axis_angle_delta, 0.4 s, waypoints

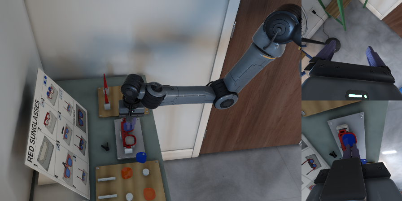R 358 -605 883, 4 -3 -100, -69 72 -5, 8. L 475 45 945, -10 -51 -85, -97 25 -3, 94. Base. Camera 951 -108 1811, -58 -40 -71, -60 80 4

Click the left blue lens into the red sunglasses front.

right position: 3.9 7.6 0.2; rotation: -0.40 -0.76 -0.52 14.3; gripper: 4.7
left position: 0.1 0.1 0.0
base: 0.0 0.0 0.0
